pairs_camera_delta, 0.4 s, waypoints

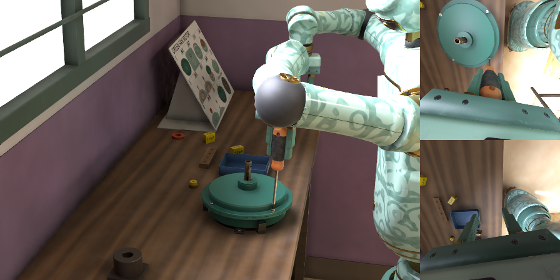R 243 -120 1951, -1 93 37, 100 3 -3, 52. L 155 26 1562, -5 93 36, 89 21 -41, 31. Base. Camera 801, 1 -93 -37

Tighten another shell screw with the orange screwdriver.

R: position x=+0 y=+0 z=+0 | L: position x=+0 y=+5 z=-3 rotation rx=-2.0 ry=+54.1 rz=+19.8 grip=-9 | base forward=+0 left=+0 turn_left=+0.0
